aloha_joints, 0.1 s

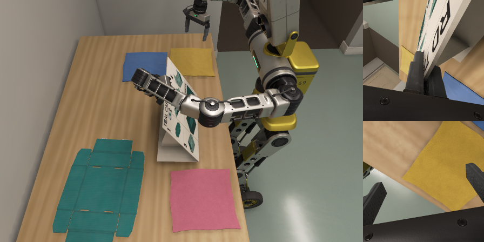R joints 105 93 -84 123 103 -99 -12, 323 -368 282, 12 12 -99, 70 -71 0, 110. L joints 93 14 -86 52 128 -103 137, 479 33 270, -49 -38 -78, 86 -7 -51, 3. Torso joints 438. Base. Camera 484 865 1128, -4 -61 -79, -100 7 0
[1.619, 0.242, -1.501, 0.908, 2.227, -1.795, 2.382, 0.03, 1.839, 1.616, -1.470, 2.142, 1.806, -1.720, -0.216, 1.00, 0.438, 0.000, 0.000, 0.000]

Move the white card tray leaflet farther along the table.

[1.648, 0.318, -1.545, 0.931, 2.256, -1.868, 2.273, 0.00, 1.841, 1.615, -1.468, 2.142, 1.808, -1.723, -0.215, 1.00, 0.437, 0.000, 0.000, 0.000]
